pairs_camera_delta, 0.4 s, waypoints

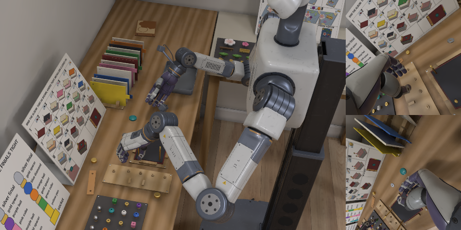R -91 -62 1902, -47 72 -52, -39 37 85, 10, tips 15 34 124, 21 59 125, 5 59 125, -13 60 122, -28 62 109. L -140 144 1687, -6 75 66, 98 15 -9, 31, tips 15 -24 125, 21 -70 126, 4 -70 126, -12 -70 122, -28 -72 110. Base. Camera 1325, 6 -75 -66

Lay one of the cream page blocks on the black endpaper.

R: position x=-11 y=-23 z=+18 rotation rx=+13.8 ry=+4.6 rz=+23.7 grip=+1 thumb thumb_x=+0 thumb_y=+0 thumb_z=+0 index index_x=+0 index_y=+0 index_z=+0 middle middle_x=+0 middle_y=+0 middle_z=+0 ring ring_x=+0 ring_y=+0 ring_z=+0 little little_x=+0 little_y=+1 little_z=+0 | L: position x=+0 y=+0 z=+0 rotation rx=-0.1 ry=+0.0 rz=+0.0 grip=-1 thumb thumb_x=+0 thumb_y=+0 thumb_z=+0 index index_x=+0 index_y=+1 index_z=+0 middle middle_x=+0 middle_y=+0 middle_z=+0 ring ring_x=+0 ring_y=+0 ring_z=+0 little little_x=+0 little_y=+0 little_z=+0 | base forward=+0 left=+0 turn_left=+0.0
